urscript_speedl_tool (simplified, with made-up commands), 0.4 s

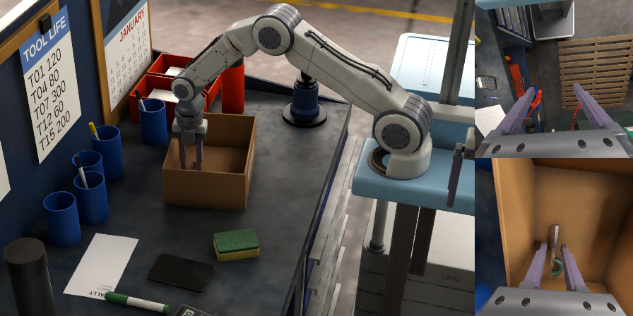R -115 1188 1616, 0 100 0, 99 0 -12, 28. L 407 838 1037, 0 100 0, 96 0 -28, 80. Camera 1223, 0 58 81, 100 0 0

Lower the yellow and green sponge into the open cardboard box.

right: speedl(in_tool([-0.015, 0.008, -0.201, 0.01, 0.01, 0.12]), a=5)
right: rq_move(165)
left: speedl(in_tool([0.000, 0.000, 0.000, 0.00, 0.00, 0.00]), a=5)
left: rq_move(0)
